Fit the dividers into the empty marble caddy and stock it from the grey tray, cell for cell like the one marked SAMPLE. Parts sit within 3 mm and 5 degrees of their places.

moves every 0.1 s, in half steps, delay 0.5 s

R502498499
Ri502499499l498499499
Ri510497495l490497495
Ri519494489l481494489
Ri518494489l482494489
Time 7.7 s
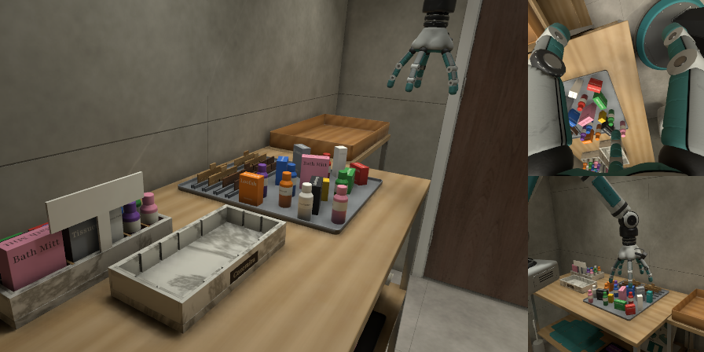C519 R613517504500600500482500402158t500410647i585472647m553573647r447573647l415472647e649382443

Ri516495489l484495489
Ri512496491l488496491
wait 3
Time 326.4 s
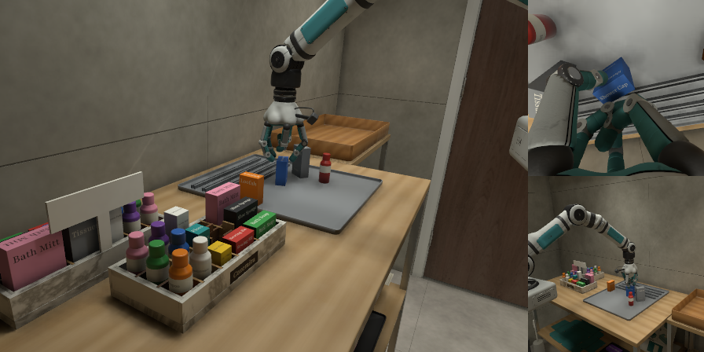C519 R516569488500600500401500516042t500469647i479507591m516523647r483523646l514504618e580449432

hold
hold
Rm498497500r502497500
Rm498497500r502497500
Rm498496500r502497500
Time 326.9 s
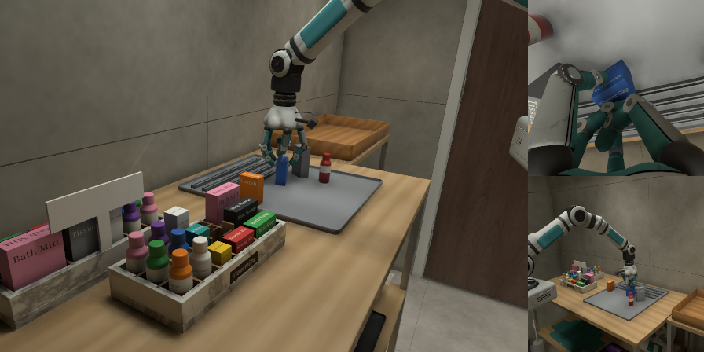C519 R516570488500600500401500516042t500470647i479507591m516523647r483523646l514504618e580449432

Rm497496499r503497500
Rr503496499
Rt500502499m496495498
Rt500504498m496495497
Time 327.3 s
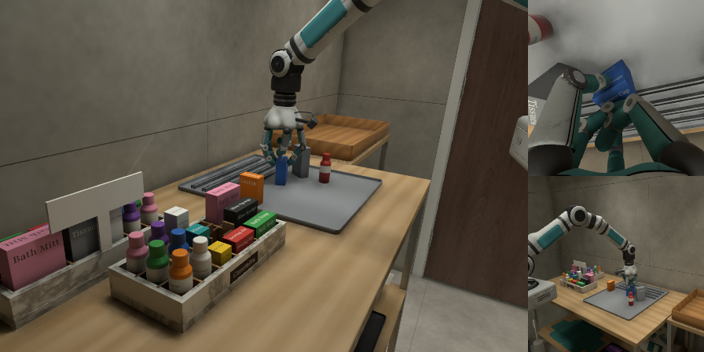C519 R516570488500600500401500516033t500475647i479507591m514520648r486520647l514504618e580449432

Rt500506497m496494497r502497499
Rt500506497m496494497r502496498
R502496500t500507497m497493497r503495498
R502484500t500508497m498493497r503494497
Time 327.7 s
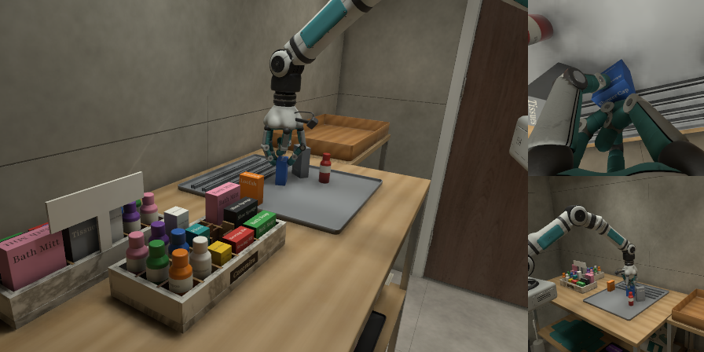C519 R516570488500600500401500516028t500475647i479507591m512517647r488517647l514504618e580449432

R502470499
R502454499
R502448499
R500464500
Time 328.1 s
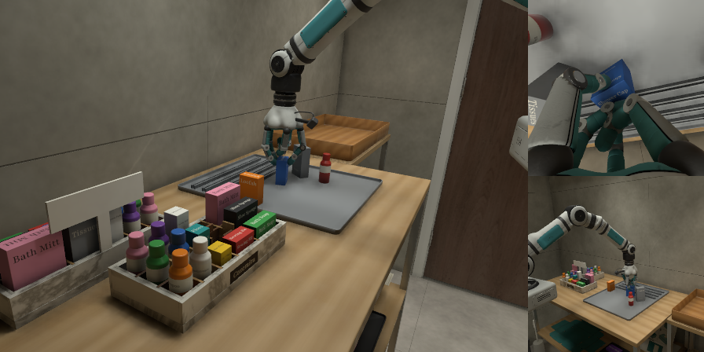C519 R516570488500600500401500516026t500476646i479507591m510516647r489516647l514504618e580449432

hold
R500498500
hold
R503494497
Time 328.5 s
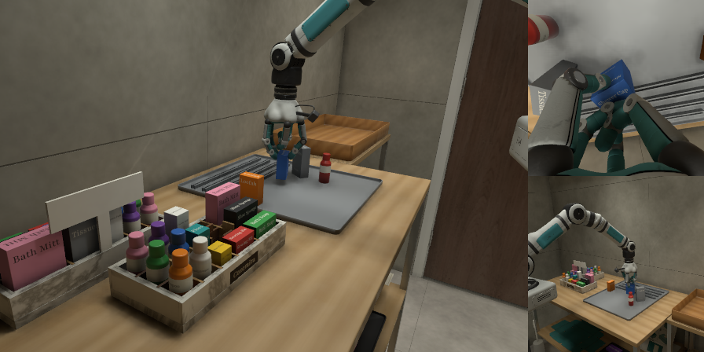C519 R516563488500600500401500516025t500476647i479507591m511515647r489515647l514504618e582445430

R501474490500494500500
R495454478500484500500
R486448449500464500500
R478454418500442500500
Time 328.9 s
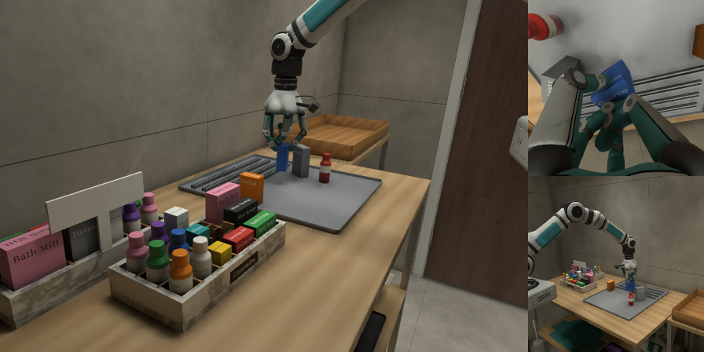C519 R516560488500600500401500516025t500476647i479507591m511515647r489515647l514504618e582445430

R471466396500426500500
R467476386498418500500
R469482389498414500500
R469484393500412500500
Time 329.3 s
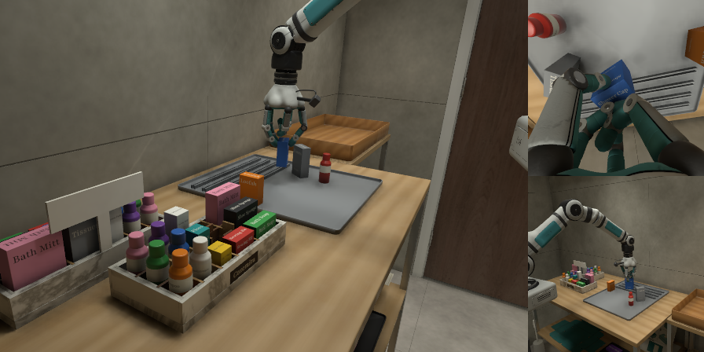C519 R515553484500600500400500507025t500476647i479507591m511515647r489515647l514504618e584439426

R471484396500412500500
R472484398498414500500
R474484400498414500500
R474484400498414500500
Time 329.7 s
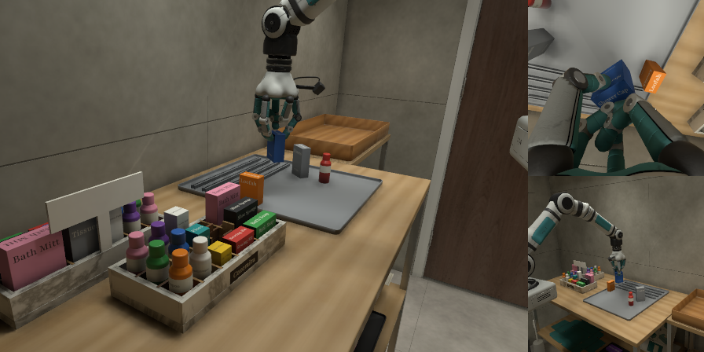C519 R508547461500600500412500452025t500476647i479507591m511515647r489515647l514504618e584432414

R472484400498412501500
R472482400500412502500
R471482396500414502500
R470482391498414500500
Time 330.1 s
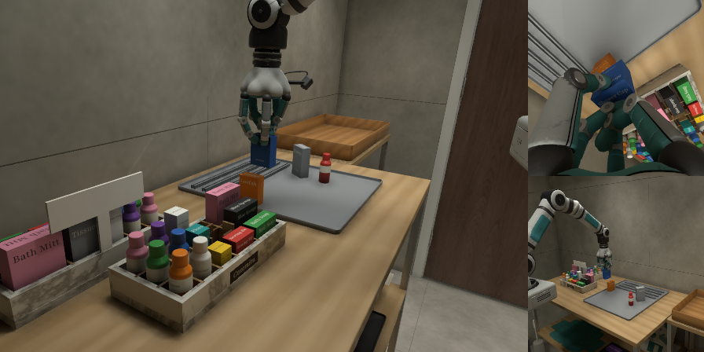C519 R501544439500600500461500408025t500476647i479507591m511515647r489515647l514504618e583429404

R469484393498418500500
R472486398500426502500
R477494414500440502500
R482504432498454500500
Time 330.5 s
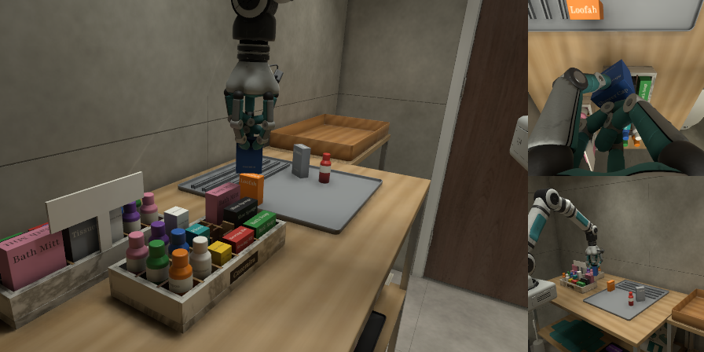C519 R495541416500600500526500404025t500476647i479507591m511515647r489515647l514504618e582428394

R490518458498472500500
R497526481500488502500
R500516494500496502500
R502504499
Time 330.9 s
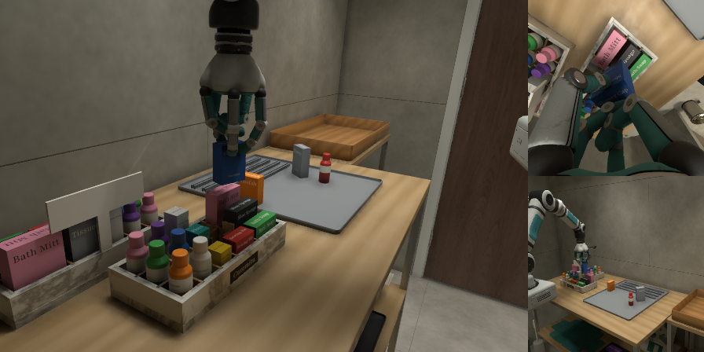C519 R488538393500600500576501435025t500476647i479507591m511515647r489515647l514504618e579429386

hold
hold
hold
hold
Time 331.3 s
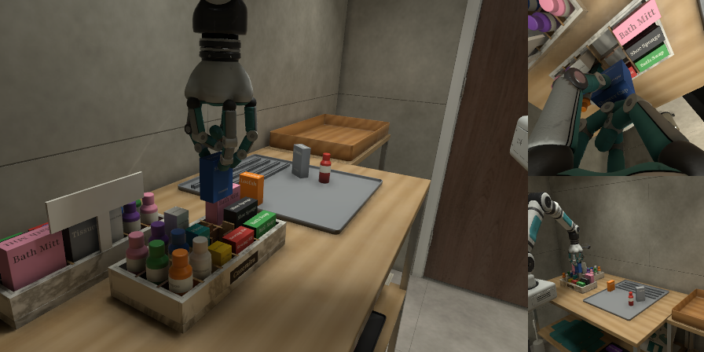C519 R486542385500600500586500450025t500476647i479507591m511515647r489515647l514504618e576432384

R503498503
hold
R503498503
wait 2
R504516501
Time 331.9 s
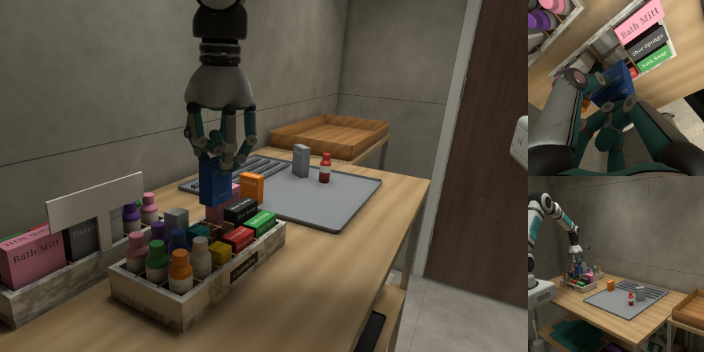C519 R486542385500600500587500450025t500476647i479507591m511515647r489515647l514504618e576431384

R506540501
R505564503
R505576503500498502500
R506576501
R504564501
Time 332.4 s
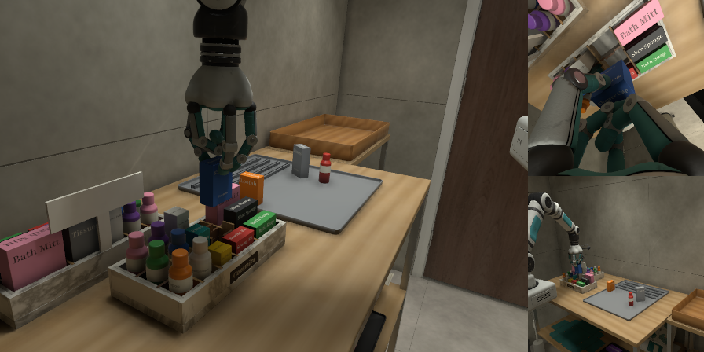C519 R486544385500600500587500450025t500476647i479507591m511515647r489515647l514504618e576432384

R502548500
R502532500
R504516501
hold
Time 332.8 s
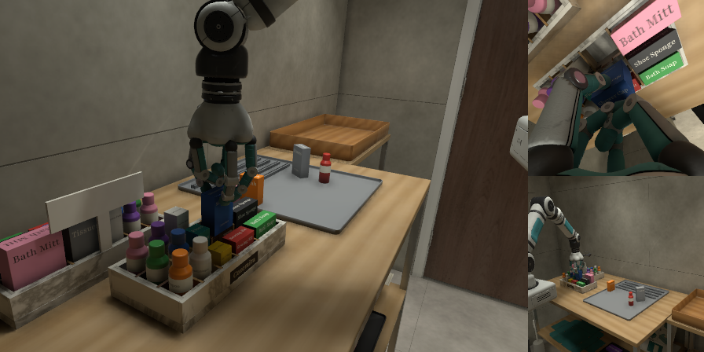C519 R486560385500600500587500451025t500476647i479507591m511515647r489515647l514504618e570438384

hold
Rt500495499m502503500r498503500
hold
Rt500495500
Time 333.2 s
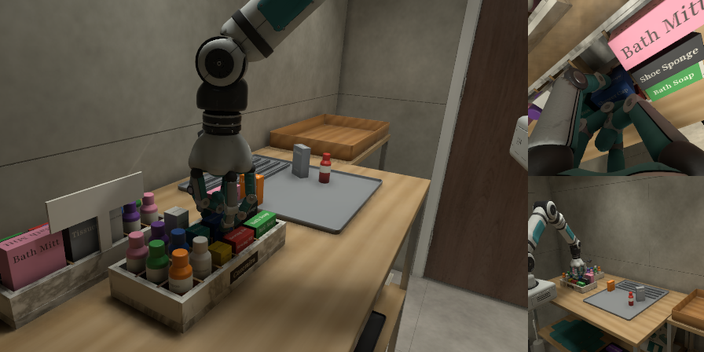C519 R486568385499600500587501451025t500476647i479507591m511515647r490515647l514504618e567441384

Rt500495500m502503500r498503500
Rt500499500m502503500r498503500
Rr498503500
Rt500501501m502503500r498503500
Rm502503500r497503500
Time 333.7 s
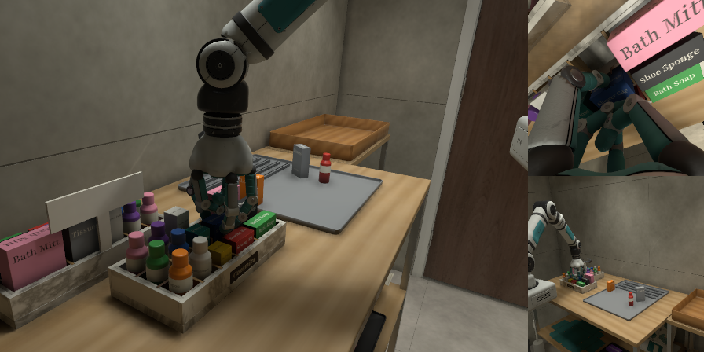C519 R486568385499600500587501451031t500471646i479507591m512517647r488517646l514504618e567441384

Rm502503500r497503500
Rr497504501
Rr497504501
Rm501502500r497505501
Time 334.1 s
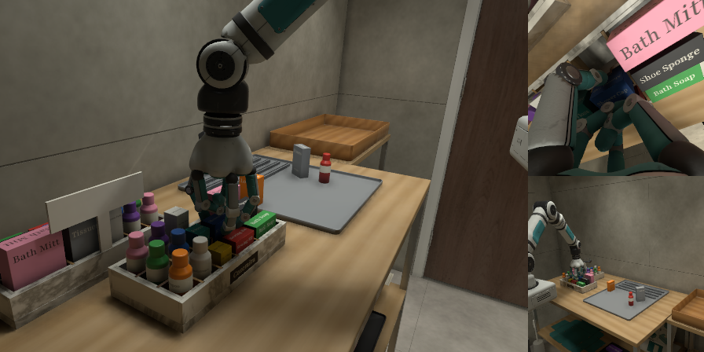C519 R486568385499600500587501451037t500469646i479507591m514520647r486520646l514504618e567441384

Rm501501500r497504501
R502494500
R502480500r499502502
R502466500r501500501
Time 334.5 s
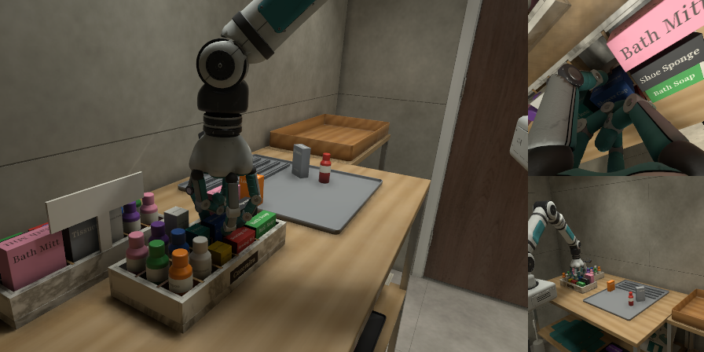C519 R486568385499600500587501451041t500469647i479507591m516522646r484522646l514504618e567441384

R504454501r502498500
R506450510500502500500r502497499
R512450528500510500500
R522458553498522500500
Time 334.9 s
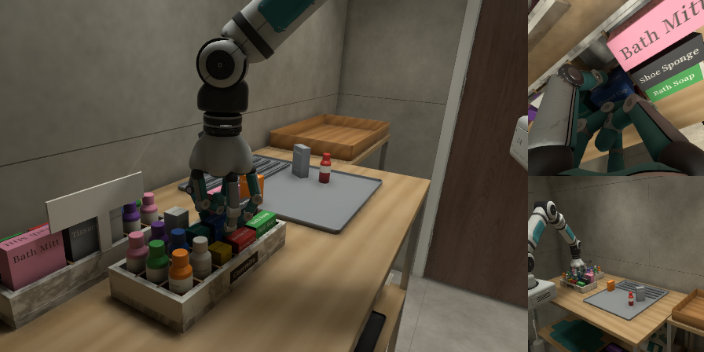C519 R486567385499600500587500451045t500469647i479507591m517523646r481526647l514504618e568441384

R532474585498538500500
R542492610500550498500
R546502619500556498500
R546504619500560500500
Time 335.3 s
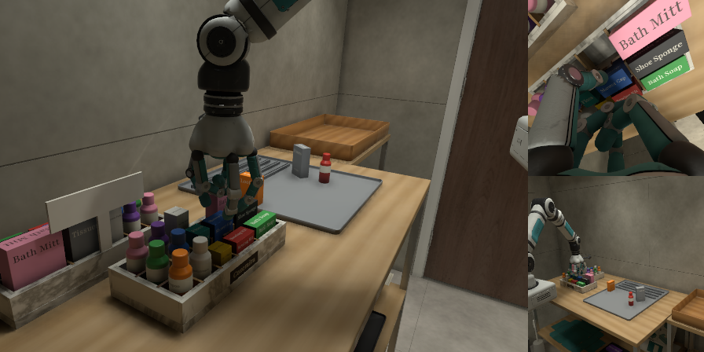C519 R487558386499600500586501449043t500469647i479507591m517523646r483524647l514504618e572435385

R548502620500564500500
R547502621500568498500
R547502621500570498500
R546504619502570499500
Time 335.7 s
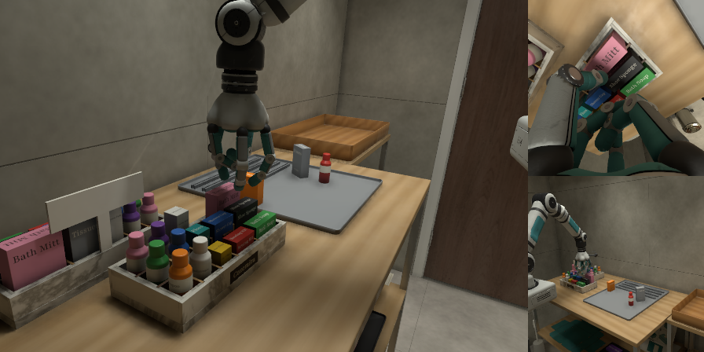C519 R494554406500600499567500425043t500469647i479507591m517523646r483523647l514504618e577431394

R546504619502570499500
R546502619500570500500
R547502621500570500500
R547502621502568499500
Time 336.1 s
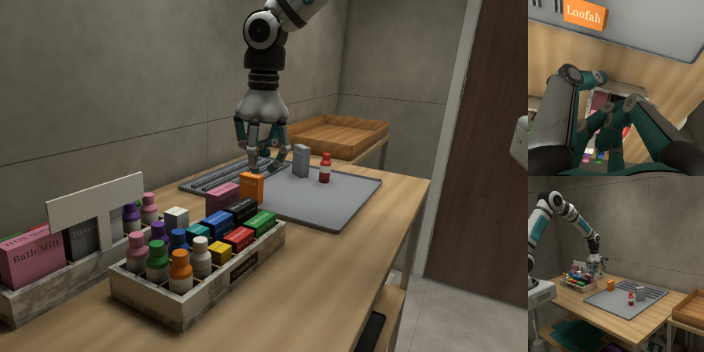C519 R504554432500600499522499403043t500469647i479507591m517523646r483523647l514504618e581431405

R546502619502566499500
R545502617502562500500
R544504612500556500500
R540502603500550500500
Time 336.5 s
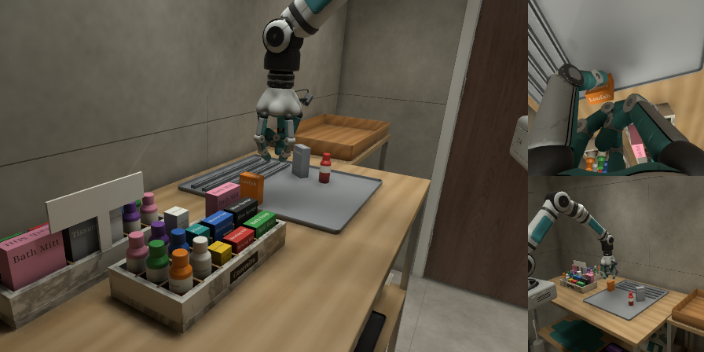C519 R514555458499600499469499405043t500469647i479507591m517523646r483523647l514504618e585433417

R535502587502540499500
R528500569502530499500
R521500549502520500500
R512498532502512500500
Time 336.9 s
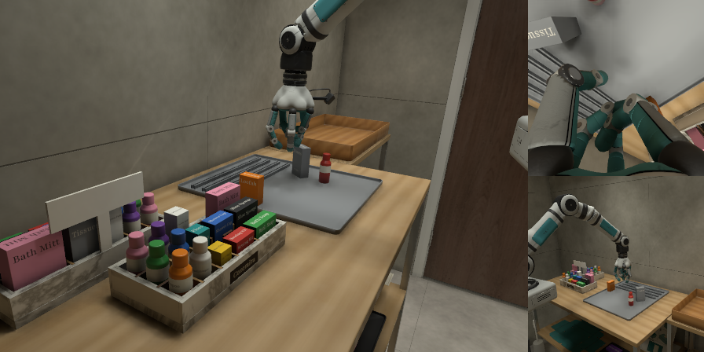C519 R523556485500600499428499431043t500469647i479507591m517523646r483523647l514504618e587439429

R507498514
R502498500500502500500
hold
hold
